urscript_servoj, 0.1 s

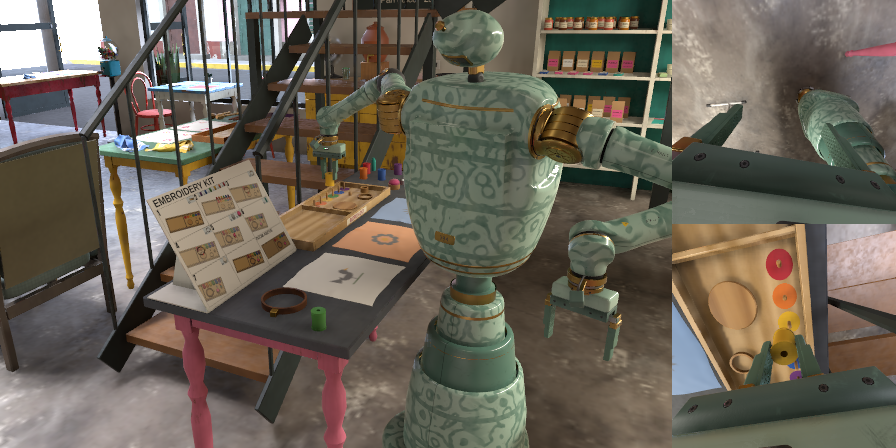R joints 82 142 -117 76 130 -69 -77, -129 -707 943, 0 -1 -100, 37 -93 1, 31. L joints -42 76 20 132 89 -90 64, 259 402 891, 0 0 -100, 0 -100 0, 110. Torso joints 370. Base. Camera 1300 796 1520, -65 -67 -35, -71 70 -2
servoj([1.4314, 2.4728, -2.0460, 1.3283, 2.2755, -1.2061, -1.3460]) # right
rq_move(183) # right
servoj([-0.7402, 1.3233, 0.3412, 2.2969, 1.5593, -1.5700, 1.1093]) # left
rq_move(0) # left
set_torso([0.370])
set_base([0.000, 0.000, 0.0000])

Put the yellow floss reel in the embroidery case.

servoj([1.4370, 2.4678, -2.0511, 1.3238, 2.2718, -1.2031, -1.3454]) # right
rq_move(189) # right
set_base([0.000, 0.000, 0.0004])
